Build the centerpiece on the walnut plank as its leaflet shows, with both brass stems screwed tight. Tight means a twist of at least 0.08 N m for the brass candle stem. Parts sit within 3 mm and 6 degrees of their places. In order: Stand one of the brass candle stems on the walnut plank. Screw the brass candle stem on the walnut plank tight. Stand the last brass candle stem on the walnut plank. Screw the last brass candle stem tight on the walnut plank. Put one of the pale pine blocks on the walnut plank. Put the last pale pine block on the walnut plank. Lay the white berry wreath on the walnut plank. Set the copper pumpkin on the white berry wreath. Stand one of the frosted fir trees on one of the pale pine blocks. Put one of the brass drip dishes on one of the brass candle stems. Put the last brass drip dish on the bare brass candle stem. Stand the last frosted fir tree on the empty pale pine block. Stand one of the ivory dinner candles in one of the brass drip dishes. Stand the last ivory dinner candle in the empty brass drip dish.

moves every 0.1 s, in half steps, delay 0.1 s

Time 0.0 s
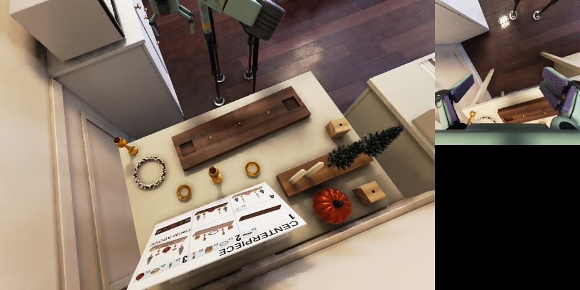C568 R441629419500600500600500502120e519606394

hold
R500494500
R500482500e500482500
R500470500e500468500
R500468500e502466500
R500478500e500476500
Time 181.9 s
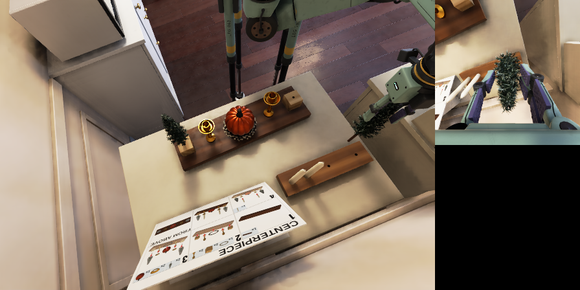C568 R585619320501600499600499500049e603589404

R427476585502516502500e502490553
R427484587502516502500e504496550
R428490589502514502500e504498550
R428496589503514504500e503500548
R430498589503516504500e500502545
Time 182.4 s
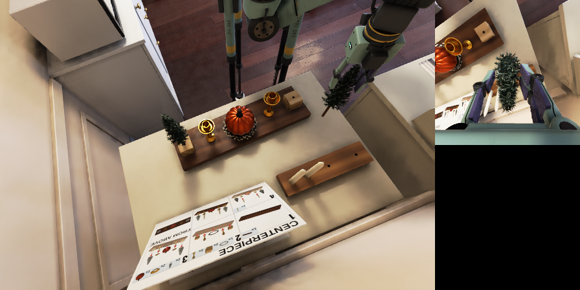C568 R565614342502600499599498487049e604588418

R433502584502514502500e499502539
R443506572502512502500e500504531
R459508551
R474510534502504502500
R487508517500502502500
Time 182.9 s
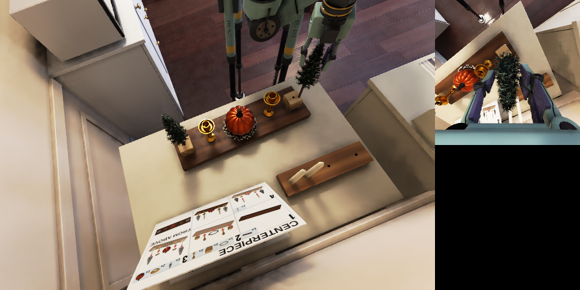C568 R551616361501600500597499477049e604588426

R495506505
R498504500
hold
hold
hold
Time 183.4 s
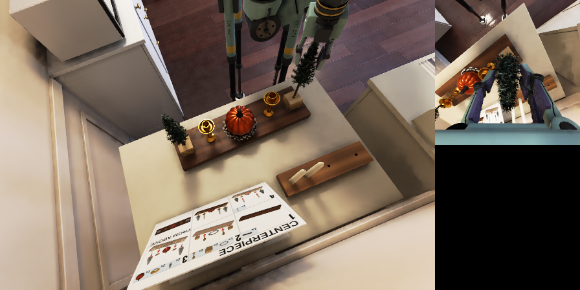C568 R550617362500600500597500477049e604589426

R500508500
R500516500
R500520500
R500518500
R500512500
R500508500
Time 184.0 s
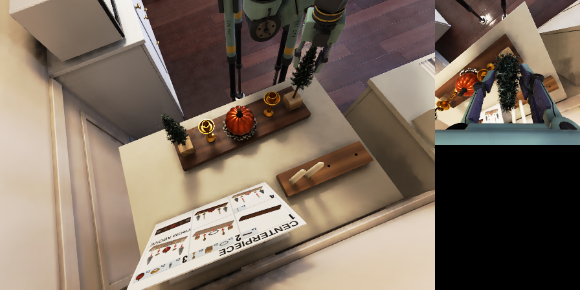C568 R550621362500600500597500477049e605592426

hold
hold
hold
R500512500500500500507
R500524500
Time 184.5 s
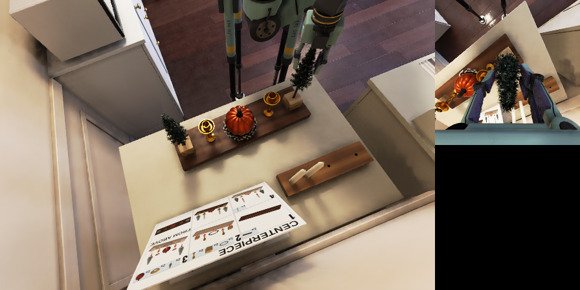C568 R550622362500600500597500477049e605592426

R500528500e503510504
R500526500500500500514e501506506
R500516502
hold
R500500500500500500494
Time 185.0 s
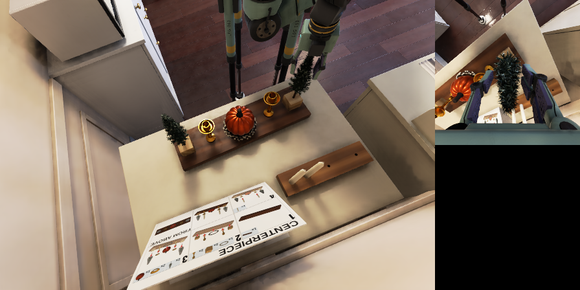C568 R550628362500600500597500477063e606594427

hold
hold
hold
hold
R500500500500500500512
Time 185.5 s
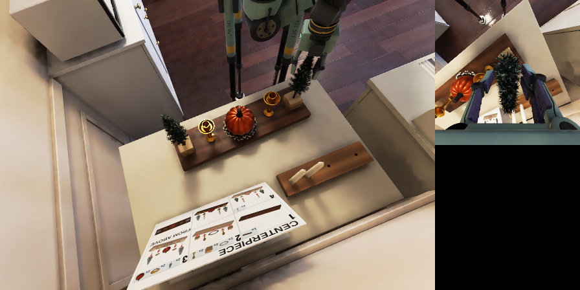C568 R550628362500600500597500476054e606594427

hold
hold
hold
hold
hold
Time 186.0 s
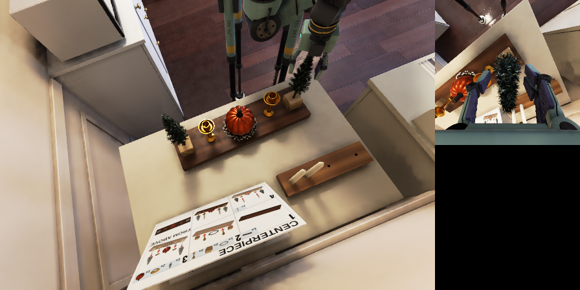C568 R550628362500600500597500476066e606594427

hold
R500488500
R500474500
R499458496
R500448490500502500476
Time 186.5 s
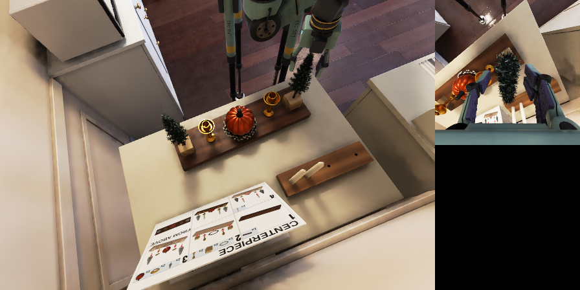C568 R550623362500600500597500477066e605592426

R498446468500506500500
R497450443500508500500
R499462419502510500500e490478416
R501476402500510500500e491496398
R506492393500510500500e491508398
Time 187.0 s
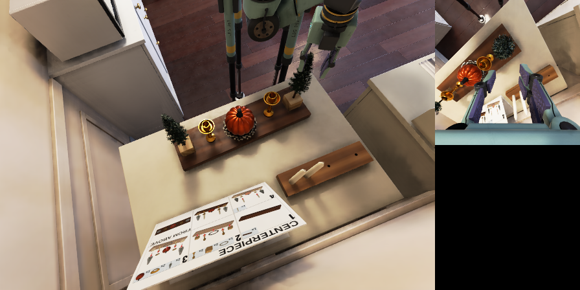C568 R549611346500600501595500470041e602586409

R508506393498510498500e487508411
R510518392498510498500e480496428
R508524395498510498500e477494435
R508530395498510500500e477504433
R506532395498510500500e478516429
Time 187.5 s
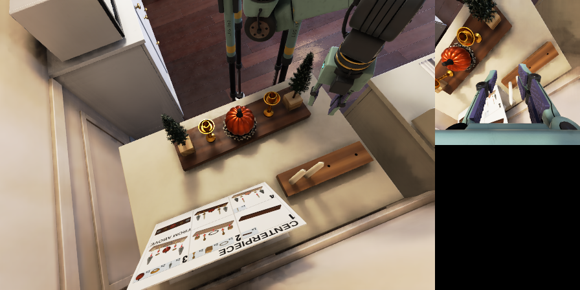C568 R552615317500600501592501461042e597587388

R505536397498510498500e474516430
R503538402498510498500e473518432
R503540410498510498500e474522440
R502538424496508499500e478522451
R500530447e483516467
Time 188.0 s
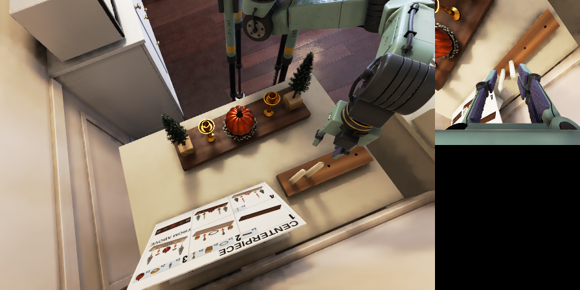C568 R553625293500600501588501453042e590592370

R500522469498502500500e492512481
R501516485
hold
R500504500
R500500500
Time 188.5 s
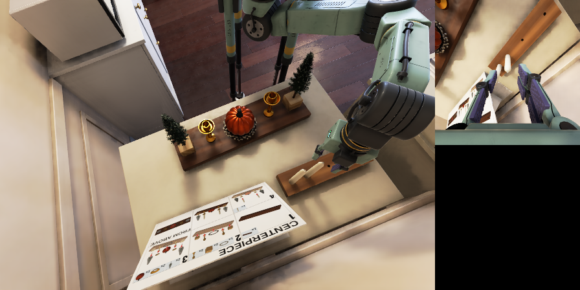C568 R553628289500600501588500452042e589594367

hold
hold
R500512500
R500526500
R500546500
R500558500
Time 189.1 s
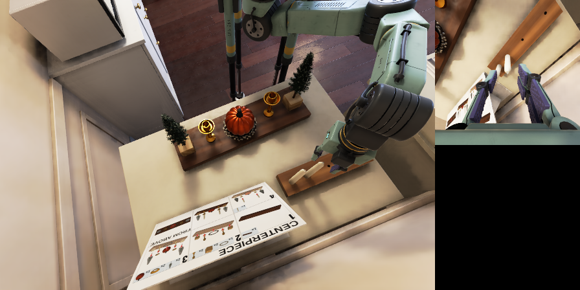C568 R553632289500600500588500452042e590597367

R502560500e514524508
R500550502
R500536502
R500524500
R500512498
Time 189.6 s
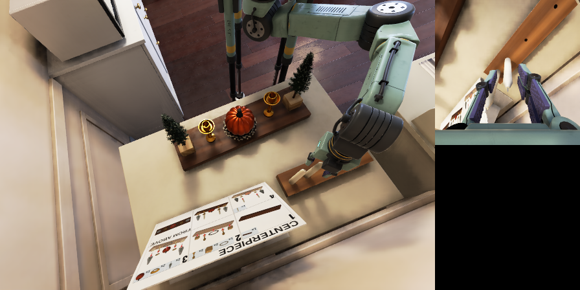C568 R553645289500600500588500452042e593602368

hold
R500500500
R500500502500500498467
hold
hold
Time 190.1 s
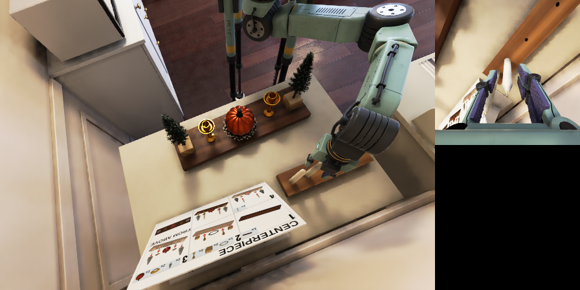C568 R553646289501600500588500452039e593602368

hold
hold
hold
hold
hold
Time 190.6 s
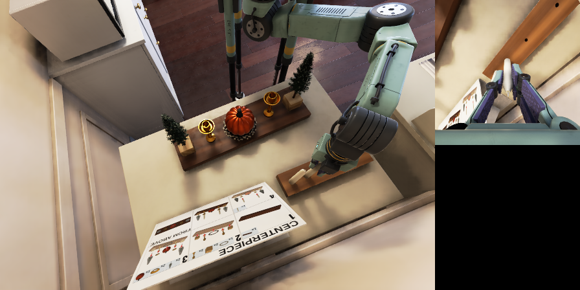C568 R553646289501600500588499452015e593602368

R500498500
R500490500
R500478500
R500462500
R500454498
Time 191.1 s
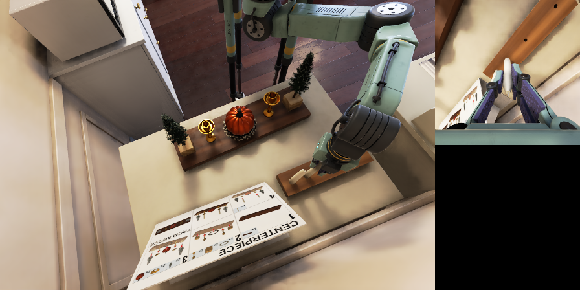C568 R553643289501600500588500452015e592600368

R500460498
R498474500e494482501
R500484500
R502492500
hold
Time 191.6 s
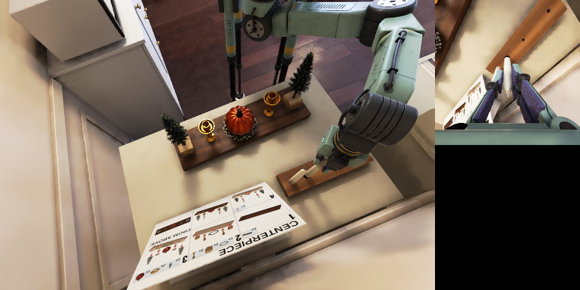C568 R553635289501600500588499452015e590597367

hold
hold
R496490509500506500500
R492480522500512500500
R483462540500520500500
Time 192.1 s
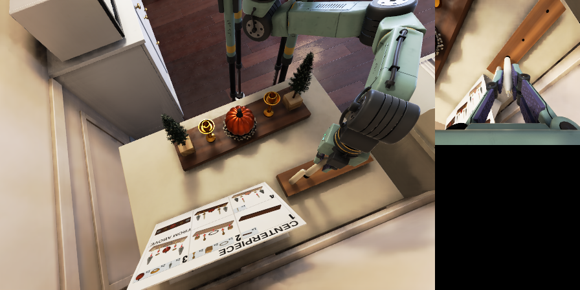C568 R552633291501600500586499449015e591596368

R476448556500528502500
R472436568500536500500e508472533
R470432575502538500500e506468533
R469430573502538500500e503472526
R469432571502538502500e502478522
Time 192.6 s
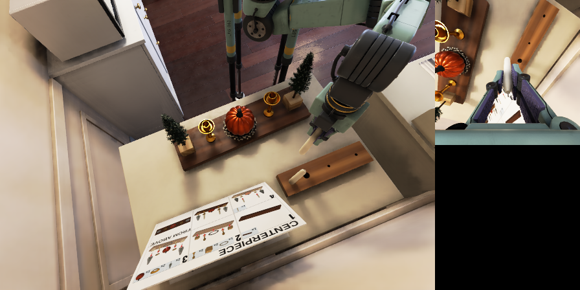C568 R545617308501600499567499425015e593590376

R469438573502540502500e502482520
R470448575502540500500e500470531
R465462584502540500500e502464544
R462478591504538499500e508480539
R463490595504538499500e514500528
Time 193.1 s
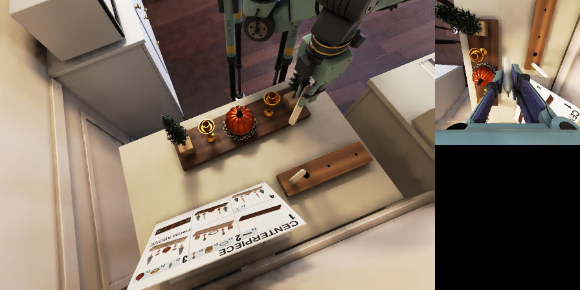C568 R536605329501600499536499407015e594583386

R462498597502538502500e516512519
R465504592502536502500e515514515
R469508583502534502500e510512510
R476512557504526499500
R486512533502516500500
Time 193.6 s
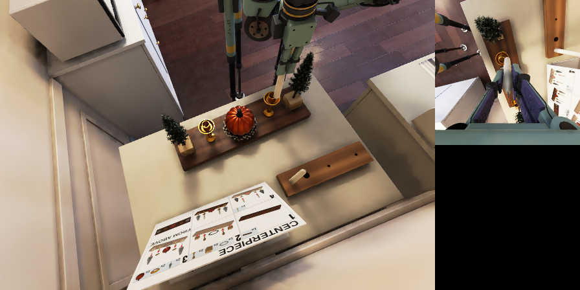C568 R528606351502600499507499400015e597586390

R493510516500508502500
R499504506500504502500
R500502502
hold
hold
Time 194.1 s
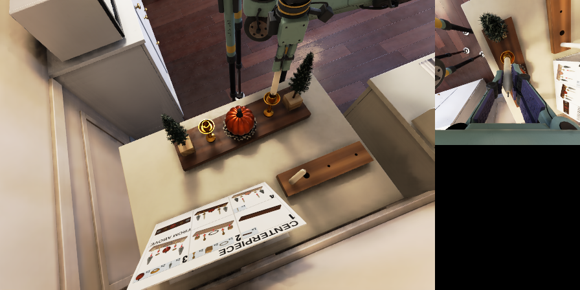C568 R527607353501600499502499400015e598587389

hold
R498508498
R498516498498500500500
R500522500e506506511
R500524500e506496521
R500526500e505490527
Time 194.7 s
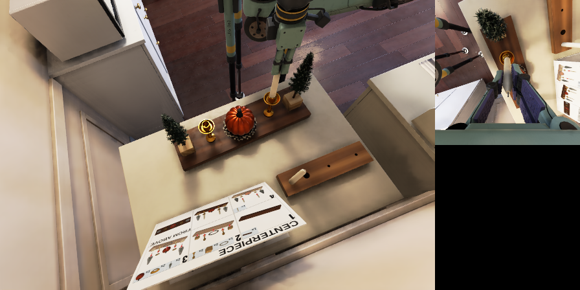C568 R527612353501600499502499400015e599588391

R500528500e506496521
R500522500
R500512500
R500504500
hold
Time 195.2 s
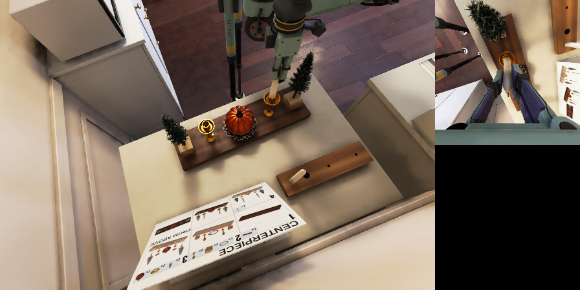C568 R526616353501600499502499400015e600588394

hold
R500502500500500500521
hold
hold
hold
hold
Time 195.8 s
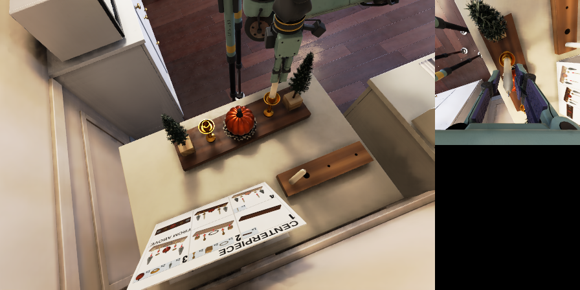C568 R526616353501600499502499400036e600588394

hold
R500492500
R500480500
R502462500
R506448499
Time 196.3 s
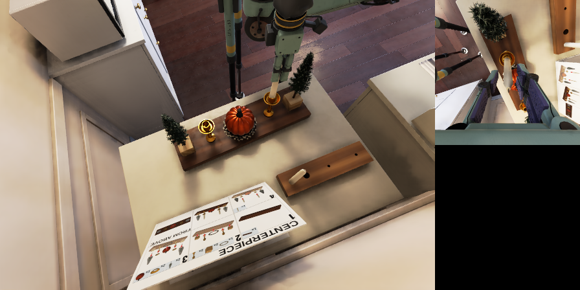C568 R527612353501600498502498400036e599586393

R519442490500498502506e492494491
R536442475501496506500e499502496
R547456450500494510500e503504506
R553476425499492515500e504500511
R543502408499490518500e502504502
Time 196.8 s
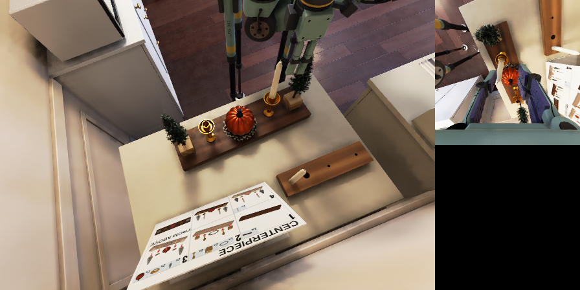C568 R536600343493600499507499400042e599586394

R531520396499488518500e502518479
R518536393497488517500e500530459
R508546393495490517500e499538451
R500550396495490517500e497540452
R498552394495488517500e492540449
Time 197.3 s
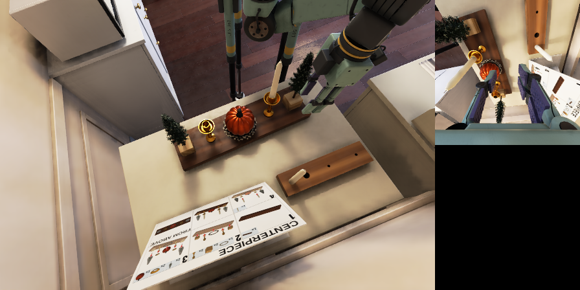C568 R541608316477597496516500401042e598593384

R498554396495488515500e491540451
R497556399495490515500e489542451
R496556405495490515500e489544455
R497556413495490515500e491544463
R499548431494492513500
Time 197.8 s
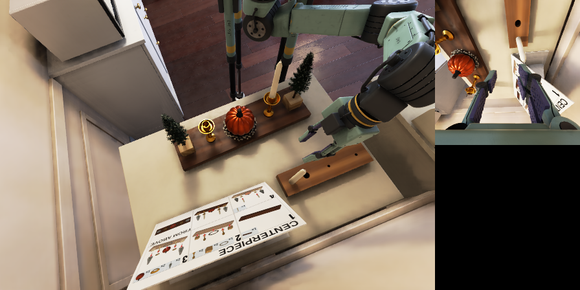C568 R540622290463593491525501403042e595604371

R498534456496494509500
R497522474497496505500
R498514490
R499508496498498500500
hold
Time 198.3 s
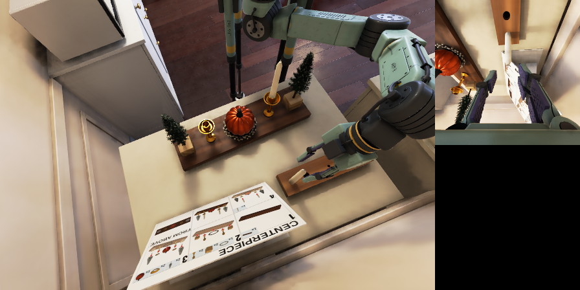C568 R540628284460591488528500404042e595608368

hold
hold
R500512502
R500526502
R500544502e510522508
R500558500e512532512
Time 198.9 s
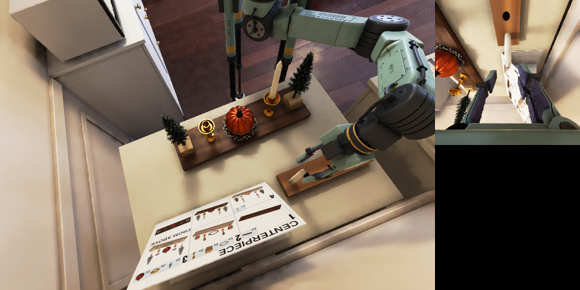C568 R540632284460591488528500404042e596611369

R500558500e510530508
R500550500e507528507
R500536500e505518505
R500526500
R500514500
